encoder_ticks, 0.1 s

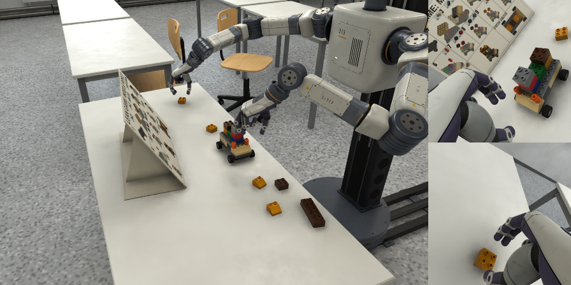R joints 69 60 -75 84 48 -66 63, 642 -450 818, 0 0 -100, 85 -53 0, 48, tips 15 15 124, 24 78 125, 6 78 125, -10 40 66, -22 39 60. L joints 62 39 -54 103 60 -75 20, 588 121 899, -1 -2 -100, -84 55 -1, 43, tips 15 -17 124, 24 -76 125, 6 -76 125, -10 -41 65, -22 -40 58. Torso joints 601. Base. Camera 1066 959 1455, -32 -78 -53, -92 39 -2
2836,2736,1191,3004,2592,1298,2766,48,15,15,124,24,78,125,6,78,125,-10,40,66,-22,39,60,2753,2494,1436,3223,2734,1190,2279,43,15,-17,124,24,-76,125,6,-76,125,-10,-41,65,-22,-40,58,601,0,0,2048

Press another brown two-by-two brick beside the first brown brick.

2836,2735,1191,3003,2592,1298,2765,48,15,16,124,24,78,125,6,78,125,-10,40,67,-21,39,60,2729,2561,1467,3161,2941,1231,1928,43,15,-18,124,24,-76,125,6,-77,125,-10,-40,66,-22,-40,59,601,0,0,2048
